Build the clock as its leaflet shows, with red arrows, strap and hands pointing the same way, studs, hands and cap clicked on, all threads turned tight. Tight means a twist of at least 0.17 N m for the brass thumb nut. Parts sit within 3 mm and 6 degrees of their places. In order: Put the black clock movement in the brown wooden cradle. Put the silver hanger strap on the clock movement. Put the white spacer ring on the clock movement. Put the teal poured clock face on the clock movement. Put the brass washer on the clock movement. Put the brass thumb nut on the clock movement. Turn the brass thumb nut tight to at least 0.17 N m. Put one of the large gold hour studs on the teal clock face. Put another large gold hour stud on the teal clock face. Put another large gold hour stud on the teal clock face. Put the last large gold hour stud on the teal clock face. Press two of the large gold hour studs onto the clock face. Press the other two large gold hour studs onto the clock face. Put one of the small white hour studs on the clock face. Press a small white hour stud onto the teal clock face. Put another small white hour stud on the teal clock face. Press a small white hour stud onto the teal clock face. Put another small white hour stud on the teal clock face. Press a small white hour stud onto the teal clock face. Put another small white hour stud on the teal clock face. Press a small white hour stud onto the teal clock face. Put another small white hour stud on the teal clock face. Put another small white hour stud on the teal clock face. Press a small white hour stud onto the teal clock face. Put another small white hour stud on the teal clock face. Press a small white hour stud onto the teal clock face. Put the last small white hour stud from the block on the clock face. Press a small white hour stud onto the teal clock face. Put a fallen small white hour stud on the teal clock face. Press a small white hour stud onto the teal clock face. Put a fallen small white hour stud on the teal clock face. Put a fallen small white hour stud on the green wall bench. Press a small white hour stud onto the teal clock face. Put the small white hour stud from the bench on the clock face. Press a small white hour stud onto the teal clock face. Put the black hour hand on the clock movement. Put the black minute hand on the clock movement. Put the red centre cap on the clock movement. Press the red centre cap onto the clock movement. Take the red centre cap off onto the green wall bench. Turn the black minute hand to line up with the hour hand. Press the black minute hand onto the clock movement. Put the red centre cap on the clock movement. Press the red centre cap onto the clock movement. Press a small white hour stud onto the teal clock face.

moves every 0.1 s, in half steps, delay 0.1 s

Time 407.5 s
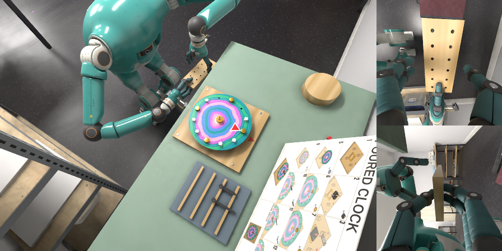C565 R480729415564499577502600500007t500488645i512512646m488512646e371722348 L492718429499600500577501436097t500558645i512443647m488443647e536666489

L500530494
L500524496
L500518498
L500510500
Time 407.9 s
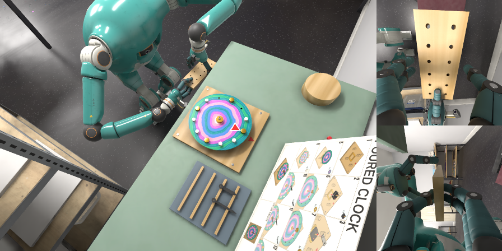C565 R480729415564499577502600500007t500488645i512512646m488512646e371722348 L492725428500600499576500435097t500558645i512443647m488443647e537670488

hold
hold
Lt500493501i500503500m500504500
Lt500492501i500504500
Lt500494500i500504500m500505500
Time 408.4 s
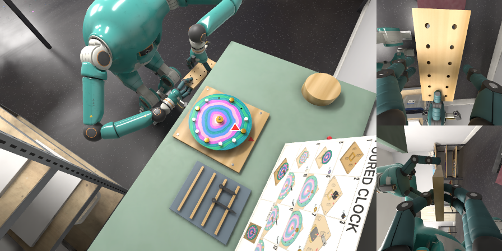C565 R480729415564499577502600500007t500488645i512512646m488512646e371722348 L492725428500600499576500435093t500554646i512445647m488445647e537671488

Lt500499500i500504500m500505500
Li500504500m500505500
Lt500500499i500504500m500505500
Lt500498500i500504500m500505500
